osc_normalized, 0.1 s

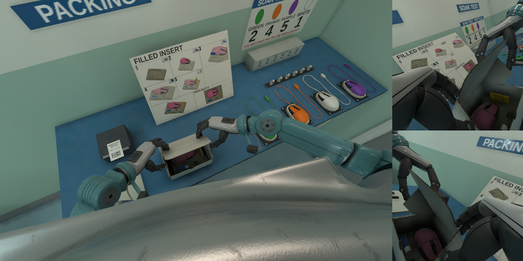R 330 -106 138, -9 46 -88, 71 65 27, 43, tips 15 18 125, 21 76 126, 4 75 125. L 299 52 139, 9 -46 -88, -90 34 -27, 43, tips 15 -18 124, 21 -76 125, 4 -75 125. Base. Head -13 62. Camera 92 -14 685, 46 -10 -88, -22 -97 0

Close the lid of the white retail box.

[-0.038, -0.015, -0.046, 0.000, 0.000, 0.000, 0.14, 0.000, 0.000, 0.000, 0.000, 0.000, 0.000, 0.000, 0.000, 0.000, -0.041, 0.007, -0.045, 0.000, 0.000, 0.000, 0.13, 0.000, 0.000, 0.000, 0.004, 0.007, 0.000, 0.000, 0.000, 0.000, 0.000, 0.000, 0.000, 0.000, 0.000]
